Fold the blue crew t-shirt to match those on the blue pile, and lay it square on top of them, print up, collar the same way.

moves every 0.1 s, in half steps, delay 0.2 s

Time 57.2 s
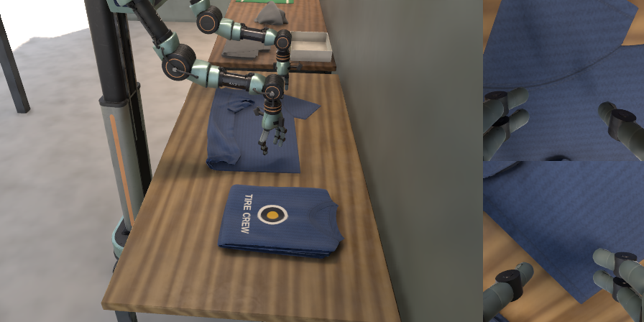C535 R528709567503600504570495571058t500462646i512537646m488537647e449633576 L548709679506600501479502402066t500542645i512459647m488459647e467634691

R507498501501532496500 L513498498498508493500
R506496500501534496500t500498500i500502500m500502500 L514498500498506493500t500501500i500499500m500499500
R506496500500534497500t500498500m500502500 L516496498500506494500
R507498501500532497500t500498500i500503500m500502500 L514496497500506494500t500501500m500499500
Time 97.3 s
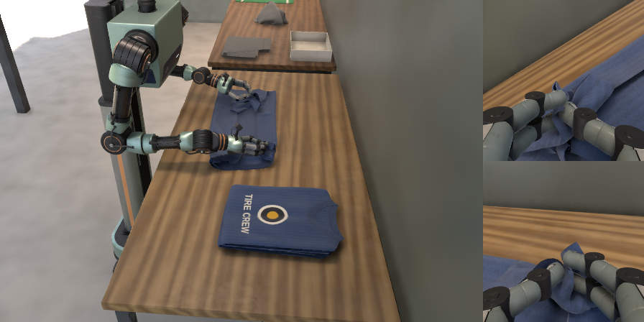C535 R521716579595523522524498403000t500493642i512508644m488509645e387707576 L509713678592524469461549422000t500504641i512494644m488492645e380689718

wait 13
Lt500480487
hold
hold
R494498500 L492500500496498502500
R489498500 L484502502493498502500
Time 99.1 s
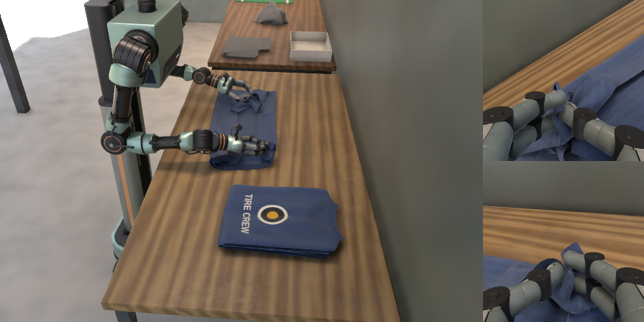C535 R521716579595523522524498403000t500493642i512508644m488509645e387707576 L510713678592524469461549422000t500504641i512494644m488492645e380689718

R486500500500500497500 L482502502492498503500
R486500500 L480502503492498503500
R487500502 L482502502492498503500
R489498500 L480504500492498503500
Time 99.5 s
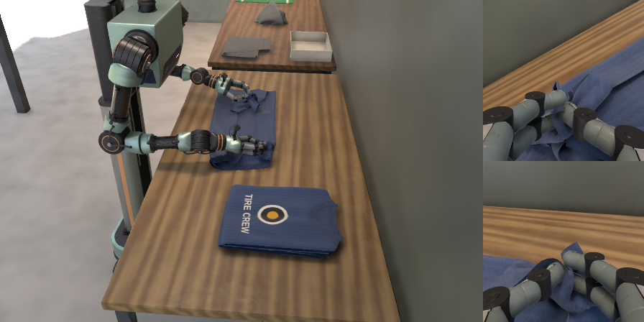C535 R519716579595522522524498403000t500493642i512508644m488509645e386706575 L507714679592524469461544419000t500504641i512494644m488492645e378687718

R489500500501500499500 L482502502492498503500
R486502500500500497500 L482502502492498503500
R486502500 L482504502492498503500
R489500500 L482504502490496502500
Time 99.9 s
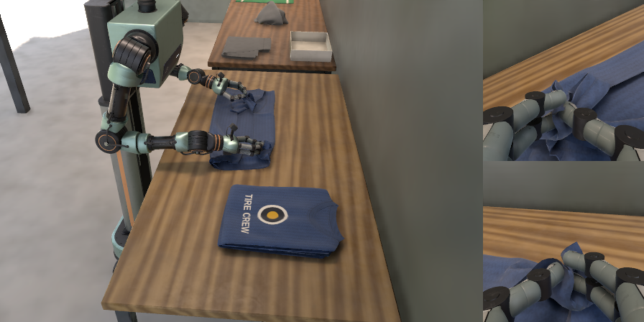C535 R517716579595521523524498403000t500493642i512508644m488509645e383705575 L503715679592525469461539416000t500504641i512494644m488491645e375684718

R494498500 L489502500493498502500
R497498500
hold
hold
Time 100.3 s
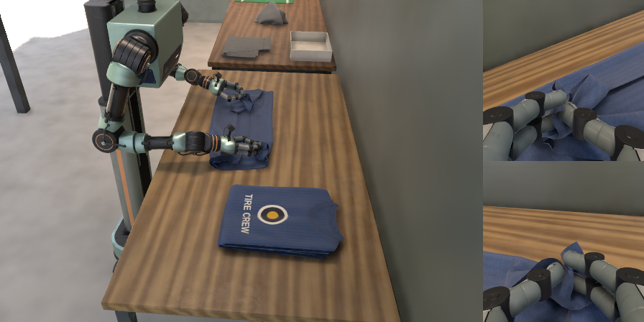C535 R515717579595521522523497403000t500493642i512508644m488509645e381704575 L500715679592524469462533414000t500504641i512494644m488491645e372681717

hold
hold
R500500500
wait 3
Rt500518490i500485493m500483492 Lt500484491i500514493m500516492
Rt500515492i500487494m500486494 L497498500t500489495i500509496m500511495
Rt500513493i500489495m500488494 Lt500491496i500508497m500510496
Rt500506498i500495499m500494498 Lt500498499i500502499m500504498
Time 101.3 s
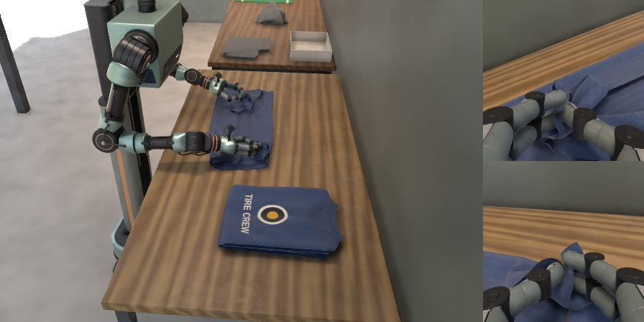C535 R515717579595521522523497403000t500493642i512508644m488509645e381704575 L500715679592524469462533414000t500504641i512494644m488491645e372681717

Rt500494502i500505501m500503500 L497498500t500509503i500493502m500496501
R497498500t500491503i500508502m500506501 L496498502t500513504i500491502m500493501
R496498502t500487502i500511501m500510501 Lt500516504i500488502m500490502
R496500502t500491502i500508501m500508501 L497498500t500510502m500493501
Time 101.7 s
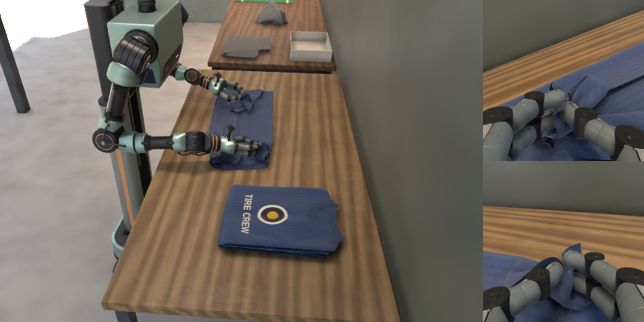C535 R515717579595521522523497403003t500490644i512510645m488510645e380704575 L500715679592524469462533414001t500508643i512491645m488490646e372680717

R497500500t500493500i500506500m500507500 L497498500t500507500i500493500m500494500
R496500499t500497500 L494498500
R494498500t500496500i500505500m500505500 Lt500504500i500495500m500495500
R494498500t500497500 L494498500t500503500
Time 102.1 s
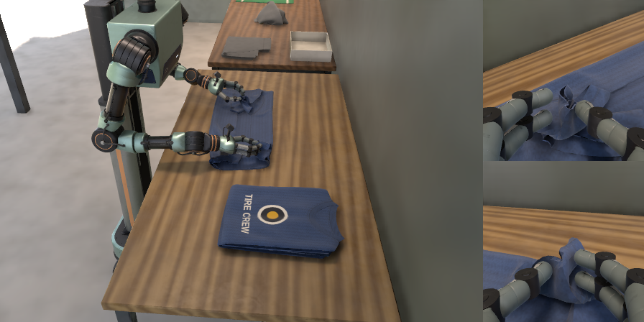C535 R514717579595521522523497403022t500480646i512519647m488519646e380704575 L499715679592524469462533414022t500521646i512481647m488482647e371680717

R496498502t500495500i500505500m500505500 Lt500504500i500495500m500495500
R494500500 L496498502m500496500
R493500502t500495500i500505500m500505500 L494498500t500505500i500495500m500495500
R492498500500500503500 L494498500
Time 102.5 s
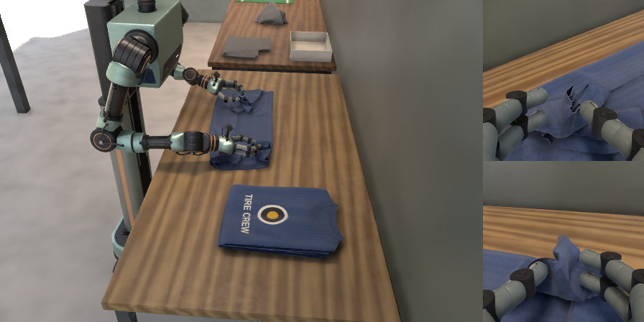C535 R513717579595521522523497403031t500476645i512524647m488524646e379703575 L498715679592524469462533414031t500525646i512476647m488477647e371679717

R489496500502500504500t500495500i500505500m500505500 L494498500t500505500i500495500m500495500
R484496502502500504500 L494498500
R482496502502500504500t500495500i500505500m500505500 L493498502t500505500i500495500m500495500
R479494502500500506500 L493498502
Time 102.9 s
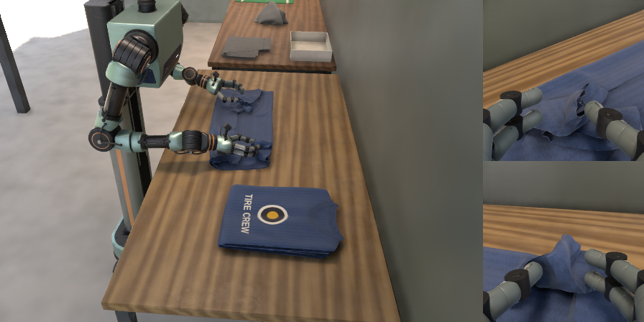C535 R511716579595522522524498403041t500471645i512529647m488529646e377702574 L497714679592524469462533414041t500530646i512472647m488472647e370678717

R477492503500500506500t500495500i500505500m500505500 L492498500t500505500i500495500m500495500
R475492503500500506500 L492498500
R472492503t500495500i500505500m500505500 L492498500t500505500i500495500m500495500
R470492502502500504500 L492498500m500496500
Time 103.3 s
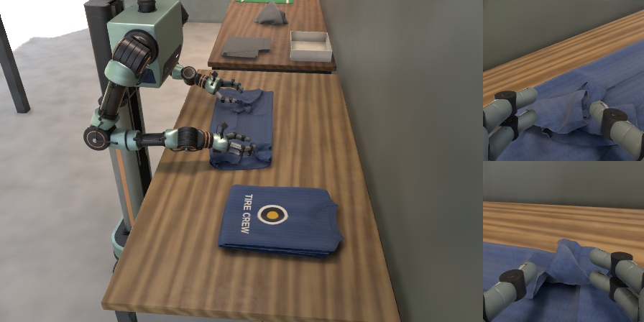C535 R507715580594526523524499403051t500466645i512533647m488533646e373701573 L495714679592524469462533414050t500535646i512467647m488467647e369677718

R470492502500500506500t500495500i500505500m500505500 L490498502t500505500i500495500m500494500
R468490502500500506500i500504500 L490500502i500496500m500496500
R473492502 L492500500
hold
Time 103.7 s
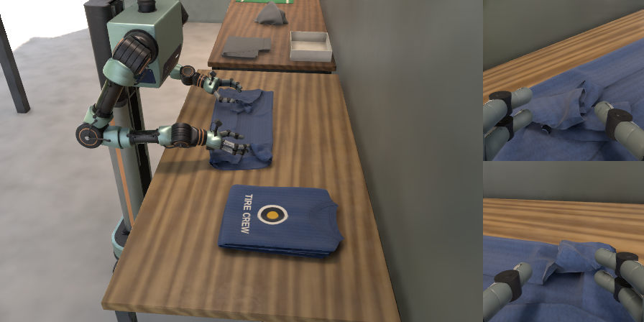C535 R501714580593529523523500403060t500461645i512538647m488538646e368697571 L494714680592525469462533414060t500539646i512462647m488462647e367675718

hold
hold
hold
hold
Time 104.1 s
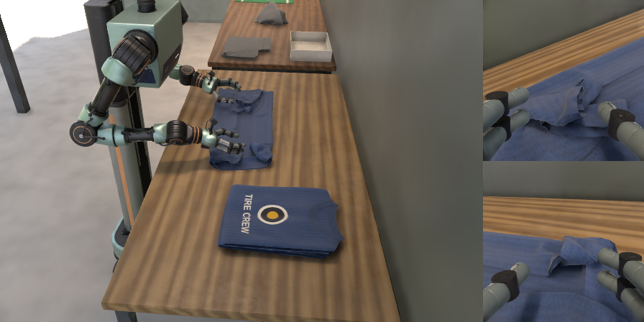C535 R497713580593530523523501403065t500458645i512541647m488540646e364695570 L492714680592525469462533414065t500542646i512459647m488460647e367674717

hold
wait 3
Re501494501 L500500500e500496494
R500500500e502488504 Le503492491
Re502484507 Le503490491
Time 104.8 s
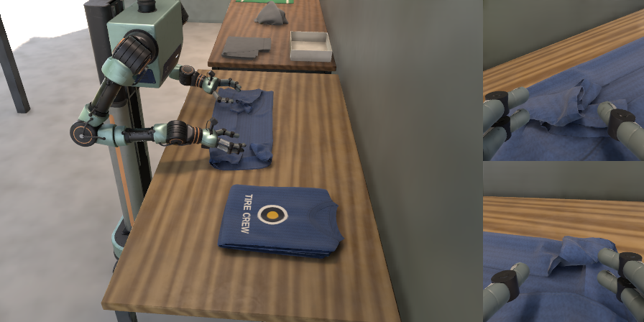C535 R498713580593530523523501403065t500458645i512541647m488540646e364695570 L493714680592525469462533414065t500542646i512459647m488460647e367674717

Re502484507 Le505490491
Re502482507 Le503486494
Re503478508 L500502500e503484491
Re503476508 Le504484490
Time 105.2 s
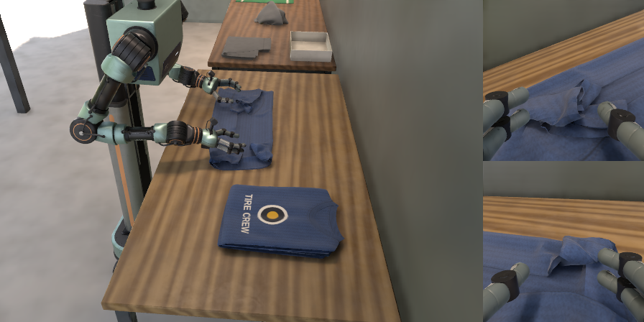C535 R498713580593530523523501403065t500458645i512541647m488540646e364692571 L493714680592524469462533414065t500542646i512459647m488460647e367672716

Re504476507 Le505482491
Re504474507 Le507482493
Re506472508 Le507480493
Re506472508 Le507480493
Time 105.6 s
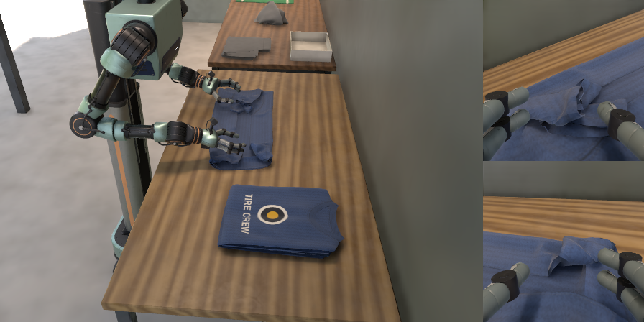C535 R498713580593530523524501403065t500458645i512541647m488540646e365686573 L493714680592524469462533414065t500542646i512459647m488460647e368668714

Re506472508 Le507480493
Re507472507 Le507480493
Re507472507 Le508478494
Re509472505 Le508480494
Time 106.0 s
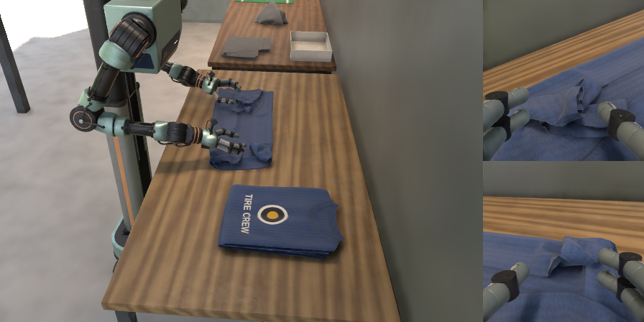C535 R498713581593530523523501403065t500458645i512541647m488540646e366681575 L493714680592524469462533414065t500542646i512459647m488460647e369665713

Re509474505 Le508480494
Re509474505 Le508480494
Re507476504 Le508482494
Re509478503 L500498500e508482494
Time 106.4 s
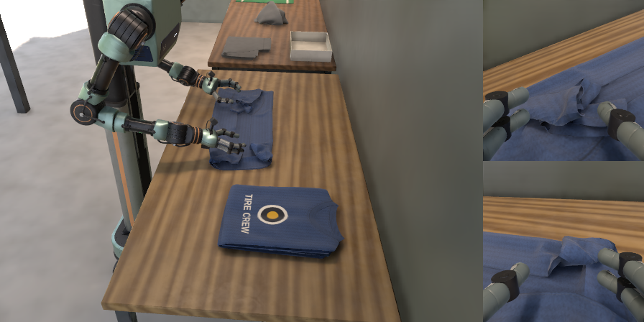C535 R498713580593530523523501403065t500458645i512541647m488540646e367675576 L492714680592524469462533414065t500542646i512459647m488460647e371661711

Re509480503 Le507484496
Re507482501 Le507486496
Re507484501 Le506488497
Re506486503 Le506488497
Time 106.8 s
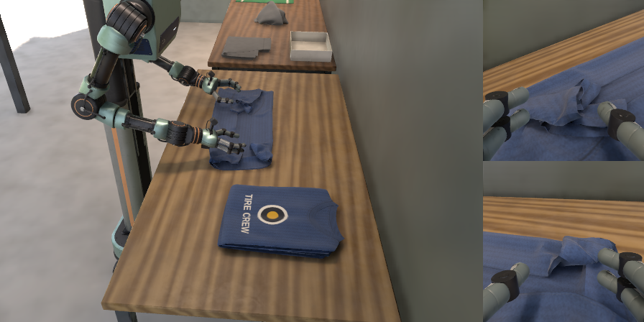C535 R498713580593530523524501403065t500458645i512541647m488540646e369670577 L492714680592524469462533414065t500542646i512459647m488460647e374656710

hold
Re503492500 Le504492498
R500498500
hold
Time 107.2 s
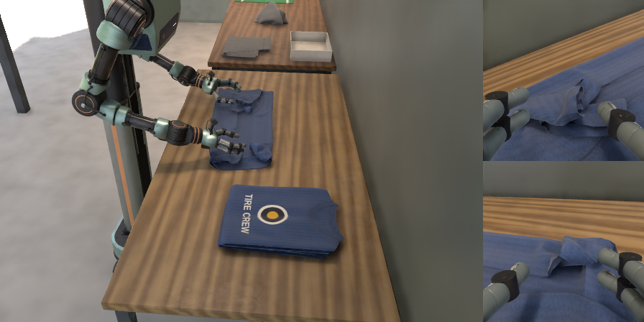C535 R498713580593530523523501403065t500458645i512541647m488540646e370667577 L492714680592524469462533414065t500542646i512459647m488460647e375655710

hold
hold
R508492500499498507500t500501500i500499500m500499500 L504490498500498508500t500499500i500501500m500501500
R515488495497500514500 L507482498499496516500t500495500i500504500m500504500
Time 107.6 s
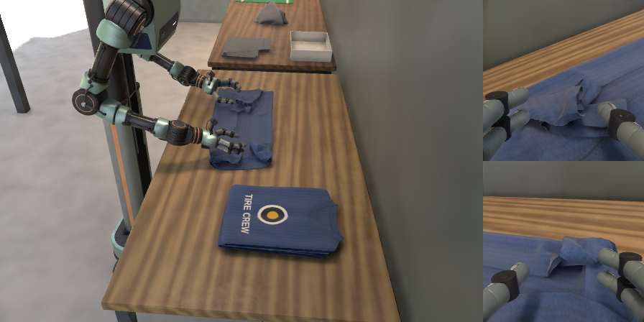C535 R498713580593530523523501403065t500458645i512541647m488540646e370667577 L493714680592524469462533414065t500542646i512459647m488460647e375654710

R517486494497502511500t500505500i500496500m500496500 L508482500499496516500t500497500i500503500m500503500
R511492497497502509500t500502500i500498500m500498500 L508490500499498510500t500493499i500505499m500505499
R508494500499500507500t500505500i500496500m500496500 L506492500499498507500t500501500i500501500m500501500
R508494500500500506500t500499500i500500501m500500501 L504492498499498507500t500501500m500499500
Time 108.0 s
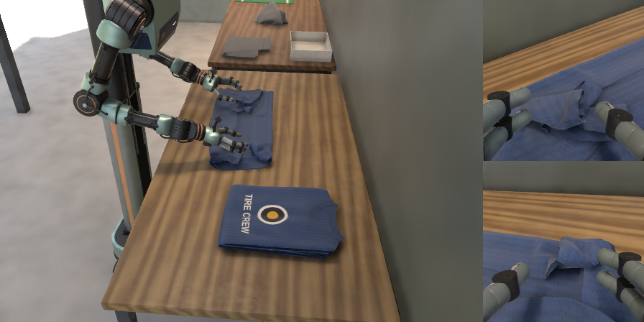C535 R500712580591536522523501403063t500460645i512539647m488539646e372668577 L494712679590531470461530413060t500539646i512462647m488462647e374653709

R508494497500500506500i500501500m500501500 L504492498499498507500
R507494496497502506500t500499500i500499500m500499500 L506492500499498507500t500499500i500501500m500501500
R508494497497500506500i500499500m500499500 L507492498499500507500t500499500
R510494498499500504500t500501500i500499500 L506494500499500507500
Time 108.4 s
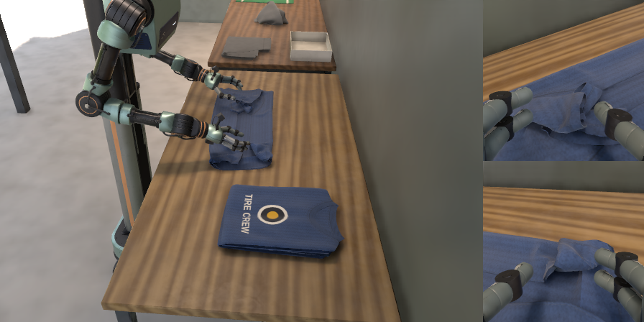C535 R502711580589540522523501403059t500462645i512538647m488538647e373669577 L495711679589535471461527412058t500538645i512463647m488463647e373653709

R508496500500500506500 L506494500499498507500
R507496498499500507500 L507492498499498507500
R507496496499500507500 L507494498499498507500
R511494494499502507500t500502500i500498500m500499500 L507494498499498507500t500498500i500501500m500501500
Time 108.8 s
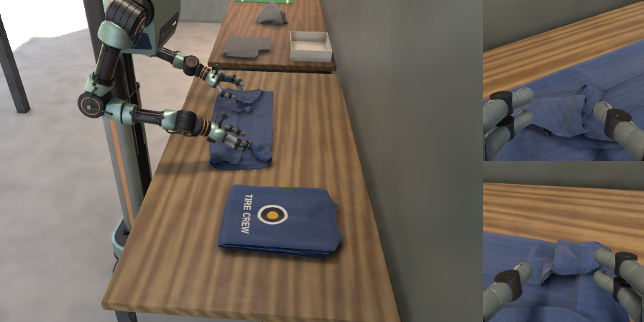C535 R503710579587544521523501403058t500462645i512537647m488537647e375670577 L496709679587540472460524412057t500538646i512464647m488464647e374654709

R518494495497502511500t500505499i500496499m500496499 L513492498499496513500t500494499i500504499m500504499
R524492495495502514500t500501500i500499500m500499500 L517492497498496517500t500499500i500501500m500501500
R527494495496500516500t500506499i500495499m500495499 L521492498498494520500t500494499i500505499m500506499
R528496494498502517500t500500501i500499500m500500501 L521494498498494520500t500498500i500503500m500503500
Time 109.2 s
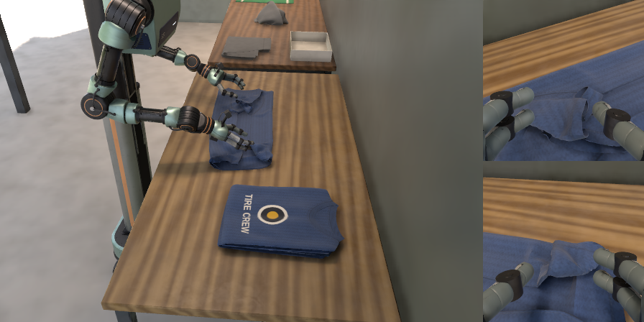C535 R505709578585549520522501402055t500464645i512536647m488536647e378671577 L497708679585544472460521411054t500536645i512465646m488465646e375654709

R531496494498506520500t500506500i500495500m500495500 L524496495498490523500t500494499i500505500m500504500
R534496494499508521500t500500501i500500501m500500501 L527498495495488526500t500500501i500500501m500500501
R535498492500508523500t500506499i500496500m500496499 L530498495495488526500t500497500i500502500m500502500
R537498494500508523500t500501500i500499500m500499500 L534500494495488526500t500490498i500508499m500509499
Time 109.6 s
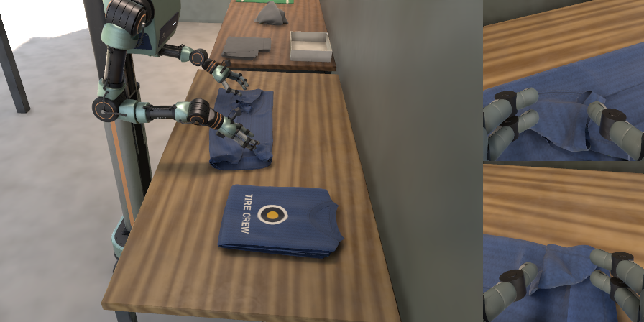C535 R511709577579560517520501402049t500467645i512533646m488533647e387674579 L502707678579556476462514409045t500531645i512469646m488469646e379659706

R538498495499510524500t500504499i500497499m500496499 L535500492495486526500t500498500i500504500m500504500
R539498494499510524500t500499500i500499500m500500501 L535500492495486526500t500493499i500506499m500505499
R537498494500510523500t500504500i500497500m500497500 L534502494495488526500t500502502i500499501m500499501
R534496494500510523500t500499500i500500501m500500501 L534502494495488526500t500500501i500500501m500501500
